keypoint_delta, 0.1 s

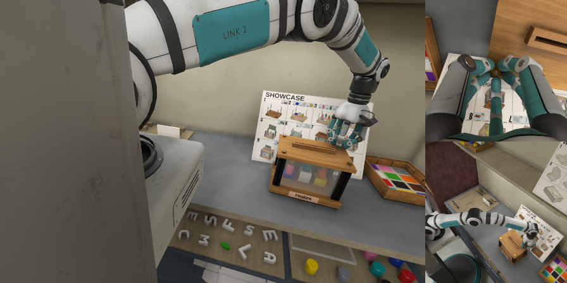R 479 305 628, 0 100 0, -51 0 86, 21, tips 0 -19 147, 17 -5 146, 11 15 147, -11 15 146, -18 -6 147. Base. Camera 486, 3 46 89, 100 -6 0

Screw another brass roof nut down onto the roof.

R499499499511501517492501486t500501500i500500500m500500500r500500500l500500500 B500500500
